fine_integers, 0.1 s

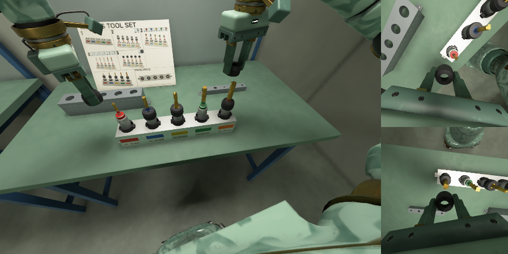R 497 -258 243, -1 0 -100, -18 98 0, 40. L 538 134 210, 0 0 -100, -96 -29 0, 40. Base. Camera 196 -24 419, 59 -20 -78, -32 -95 0
49722,-25792,24326,2825,-31202,-3,3995,53787,13374,21047,25239,-18637,-36,4027,0,0,0

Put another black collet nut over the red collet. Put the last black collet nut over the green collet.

49282,-22566,24666,9924,-29764,-82,2991,52912,10352,22282,28217,-13734,-28,3038,-7,6,0
